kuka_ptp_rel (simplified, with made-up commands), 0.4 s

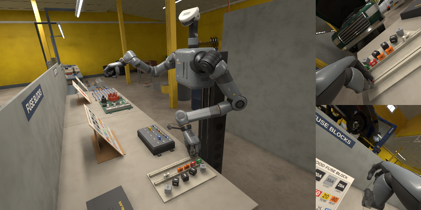R joints 24 61 -16 129 29 -72 51, 602 -247 434, 40 1 -92, 92 0 40, 13, tips 17 26 108, 26 67 109, 6 44 75, -13 41 67. L joints -39 13 -26 118 -39 -100 120, 225 324 43, -1 9 -100, 19 -98 -9, 2, tips 17 -37 125, 24 -55 126, 6 -55 126, -13 -40 67. Torso joints 802. Base. Camera 587 1027 626, -24 -91 -33, -96 28 -6

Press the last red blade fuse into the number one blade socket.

R: PTP_REL {A1 -0.06, A2 0.02, A3 0.05, A4 0.07, A5 0.00, A6 -0.01, A7 0.01}
R: GRIP(13.3)
L: PTP_REL {A1 -1.00, A2 0.56, A3 -0.35, A4 3.71, A5 -0.92, A6 -1.54, A7 -2.20}
L: GRIP(0.0)
L: SET_thumb({thumb_x 7.3, thumb_y -40.7, thumb_z -29.9})
L: SET_index({index_x -1.3, index_y 23.4, index_z -13.9})
L: SET_middle({middle_x 0.0, middle_y 20.3, middle_z -15.0})
L: SET_ring({ring_x 0.0, ring_y 0.2, ring_z -4.5})
